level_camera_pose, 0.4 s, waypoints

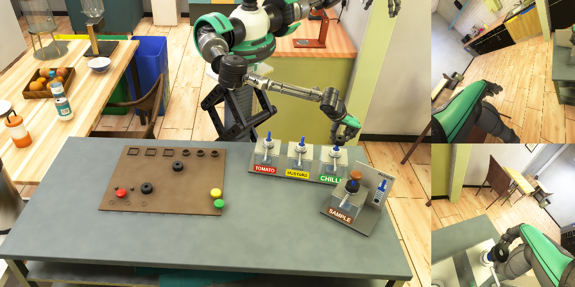R 441 805 998, -1 100 -1, 93 2 36, 35, tips 15 20 124, 24 70 125, 6 70 125, -10 42 56, -22 42 51. L 676 521 1492, 0 100 0, -65 0 76, 96, tips 15 12 123, 21 -106 124, 4 -106 125, -13 -107 122, -28 -104 102. Base. Camera 985, -1 64 77, 100 1 0
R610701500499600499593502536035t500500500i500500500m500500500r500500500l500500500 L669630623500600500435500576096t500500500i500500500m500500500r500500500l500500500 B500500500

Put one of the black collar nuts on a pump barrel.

R610702499499600499593501536020t501521495i499490498m500491497r500501500
